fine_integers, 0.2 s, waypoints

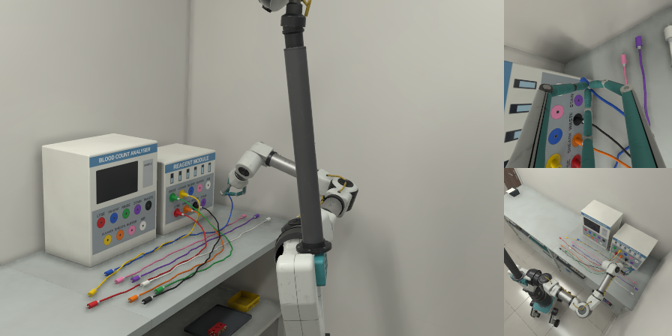R 427 -856 1033, 39 -70 -59, -26 53 -80, 4, tips 0 -7 198, 8 4 199, -8 4 199. Base. Camera -2 1280 1660, 15 -96 -23, -98 -17 6
42740,-85574,103300,-6147,25330,-12675,429,0,-718,19817,822,413,19938,-819,431,19901,0,0,0

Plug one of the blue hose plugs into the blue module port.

43556,-82397,105237,-8672,23756,-11905,0,0,-86,19617,-237,-130,19513,193,-110,19495,-3,12,0
